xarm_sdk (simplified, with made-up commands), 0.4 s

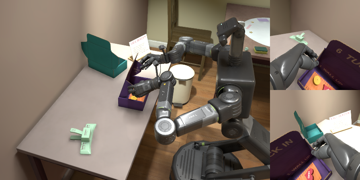R 553 -112 957, 67 45 -60, 57 -82 1, 2, tips 15 40 124, 23 59 127, 4 55 125, -12 48 121, -28 50 109. L 554 105 957, 66 -45 -59, -57 -82 -1, 3, tips 14 -38 124, 21 -58 127, 4 -53 125, -12 -45 121, -28 -49 110. Base. Camera 269 1179 1861, 18 -75 -64, -97 -25 2
right.set_servo_cartesian([552.9, -111.5, 956.7, 178.7, -53.4, 35.6])
right.set_gripper_position(17)
right.move_thumb(14.5, 39.8, 124.4)
right.move_index(22.8, 58.8, 127.3)
right.move_middle(4.2, 54.8, 125.2)
right.move_ring(-12.4, 48.3, 121.2)
right.move_little(-27.8, 49.6, 109.2)
left.set_servo_cartesian([554.0, 105.2, 956.6, -178.7, -53.5, -35.9])
left.set_gripper_position(24)
left.move_thumb(14.4, -37.6, 124.3)
left.move_index(21.0, -57.9, 127.5)
left.move_middle(3.9, -52.7, 125.1)
left.move_ring(-12.0, -45.4, 120.8)
left.move_little(-27.7, -49.1, 109.7)
base.move(0.0, 0.0, 0.0)

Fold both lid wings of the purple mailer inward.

right.set_servo_cartesian([530.8, -110.3, 917.4, 180.0, -51.9, 35.6])
right.set_gripper_position(0)
right.move_thumb(16.6, 51.5, 120.4)
right.move_index(19.9, 43.5, 122.2)
right.move_middle(4.3, 52.7, 124.4)
right.move_ring(-12.1, 48.2, 120.5)
right.move_little(-27.7, 49.6, 109.2)
left.set_servo_cartesian([531.1, 105.8, 917.2, -180.1, -52.0, -36.2])
left.set_gripper_position(0)
left.move_thumb(14.9, -49.5, 120.3)
left.move_index(20.2, -44.0, 123.1)
left.move_middle(4.2, -49.7, 123.7)
left.move_ring(-12.0, -45.2, 120.7)
